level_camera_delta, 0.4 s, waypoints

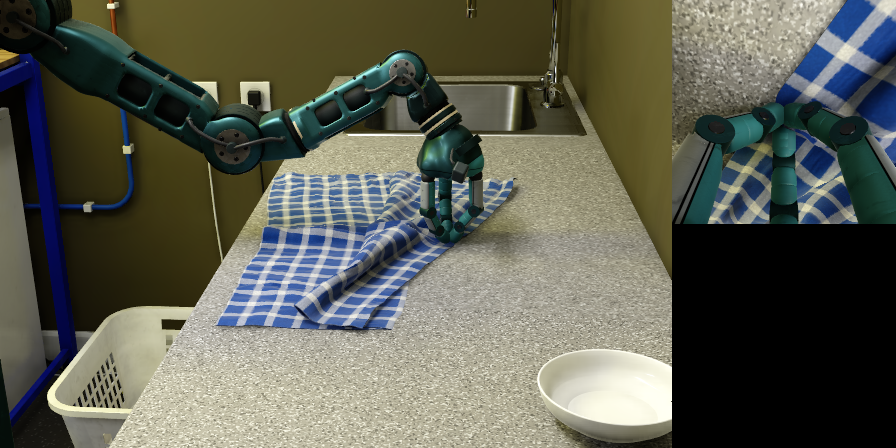R 154 505 1342, 0 100 0, -89 0 46, 2, tips 0 -7 153, 6 3 153, -11 7 153. Camera 1432, -1 34 94, 100 3 0

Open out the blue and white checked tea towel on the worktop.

R504493499500500500498t500515493i485492490m516491491
